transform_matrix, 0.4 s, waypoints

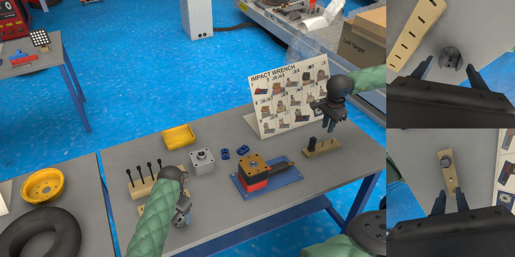R 564 -230 134, 0 0 -100, 98 -19 0, 24. L 612 471 51, 0 0 -100, -94 -35 0, 79. Camera 3 675 1035, 66 -33 -67, -52 -85 -9
right matrix: 0.191 0.982 0.004 0.564 0.982 -0.191 -0.003 -0.230 -0.002 0.004 -1.000 0.134; gripper: 0.024
left matrix: 0.352 -0.936 0.001 0.612 -0.936 -0.352 -0.002 0.471 0.002 -0.001 -1.000 0.051; gripper: 0.079

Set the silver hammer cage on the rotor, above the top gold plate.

right matrix: 0.190 0.982 0.004 0.565 0.982 -0.190 -0.002 -0.230 -0.001 0.004 -1.000 0.134
left matrix: 0.356 -0.934 0.002 0.613 -0.934 -0.356 -0.002 0.471 0.002 -0.002 -1.000 0.028
